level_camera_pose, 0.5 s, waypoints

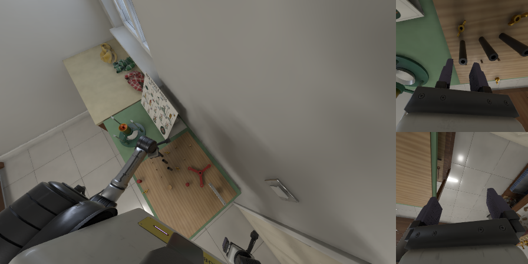R 172 758 -269, 0 100 0, 89 0 -46, 94. L -266 828 195, 0 100 -1, 29 -1 -96, 36. Base. Head 27 68. Camera 960, 0 93 38, 100 0 0
R543689183500600500589500454094 L434707299500600499529499404036 B500500500 E500500

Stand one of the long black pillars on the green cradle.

L436717299499600500529500404037
